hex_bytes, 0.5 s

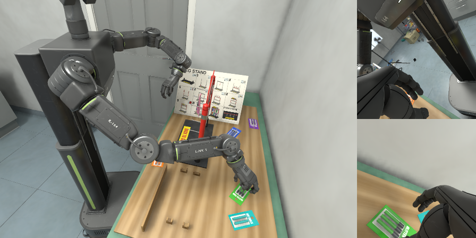R 285 629 411, 5 100 3, 75 -2 -66, 54, tips 13 6 105, 20 73 105, 5 73 105, -9 34 55, -18 32 50. L -44 494 862, -6 100 -7, 66 9 74, 21, tips 12 -23 105, 20 -57 106, 5 -57 105, -8 -34 55, -18 -33 50. Base. Camera 706, 2 60 80, 100 -4 0

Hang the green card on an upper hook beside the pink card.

80A80289282080286555C800800800800800800800800800800800800800800800800800800800800800BCB800800800800800800800800800800800800800800800800800800
